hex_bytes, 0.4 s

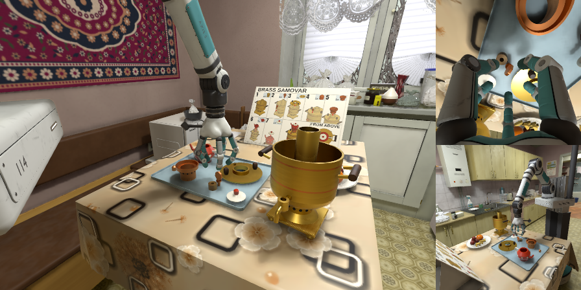R -13 285 615, -1 100 -1, 87 1 50, 61, tips 0 -39 147, 37 -12 147, 23 31 146, -23 31 146, -37 -12 147. Base. Camera 1135, -1 35 94, 100 3 0

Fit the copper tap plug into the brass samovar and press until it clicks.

80681D8587F87EF81C9C6800800800800800800800800800800800800800800800800800800
